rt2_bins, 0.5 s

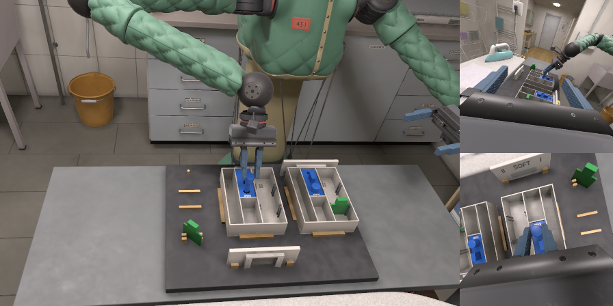R 739 -307 128, 49 -1 -87, -2 -100 0, 22. L 781 77 293, 17 -98 -7, -99 -17 1, 110. Camera 1407 -528 825, -72 17 -67, 13 98 11

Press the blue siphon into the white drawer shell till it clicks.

0 128 128 121 128 128 128 255 128 128 128 128 128 128 0
